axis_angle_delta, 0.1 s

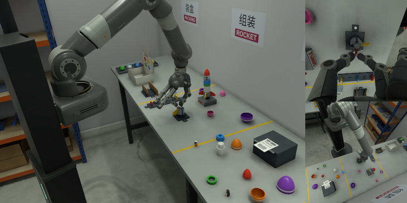R 601 20 72, -11 4 -99, -94 31 12, 6, tips 0 -16 175, 30 121 160, 0 13 177, -30 121 160. Camera -237 -929 742, 51 73 -46, 78 -61 -10

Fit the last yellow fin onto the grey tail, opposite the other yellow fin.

position: 0.9 1.3 3.3; rotation: -0.28 -0.96 0.00 0.5; gripper: 0.5; thumb: 0.0 -0.1 0.1; index: 0.0 0.4 -0.3; middle: 0.0 0.2 0.1; ring: 0.0 0.4 -0.3
